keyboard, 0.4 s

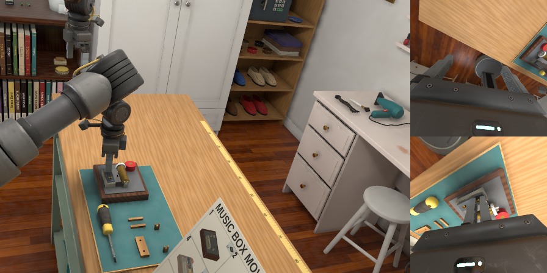R -140 831 1118, 1 100 0, -13 0 99, 8. L -321 632 1413, 0 100 0, 59 0 -81, 110. Base. Camera 910, 10 51 86, 98 -20 0

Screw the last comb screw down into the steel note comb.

R> e48 x8
